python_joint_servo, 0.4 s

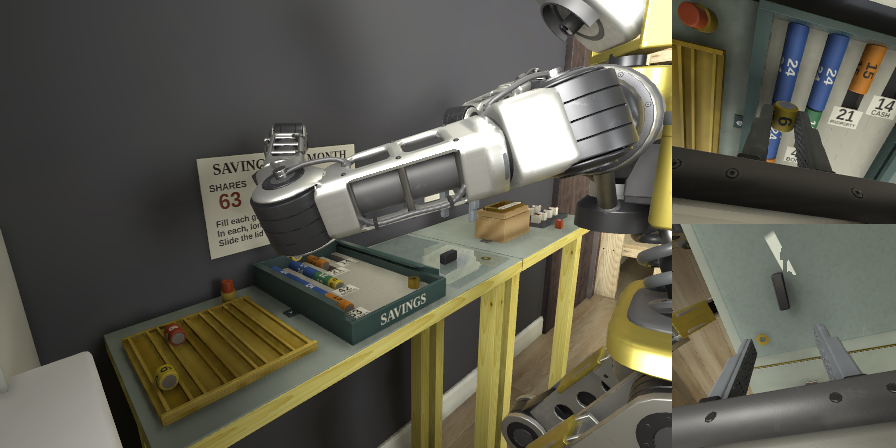R joints 110 41 -109 126 -81 76 -3, 336 -126 914, 0 0 -100, 100 -10 0, 61. L joints 68 42 -60 91 71 -101 35, 505 230 898, 7 -1 -100, -12 -99 0, 24. Torso joints 360. Base. Camera -47 671 1125, 68 -69 -25, -72 -69 -5
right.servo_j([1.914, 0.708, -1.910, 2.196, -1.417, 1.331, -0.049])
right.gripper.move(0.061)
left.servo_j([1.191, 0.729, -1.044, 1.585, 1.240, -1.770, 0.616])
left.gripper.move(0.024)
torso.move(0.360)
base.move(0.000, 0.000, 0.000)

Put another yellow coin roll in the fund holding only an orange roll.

left.servo_j([1.193, 0.525, -1.086, 1.560, 1.177, -1.778, 0.778])
left.gripper.move(0.000)
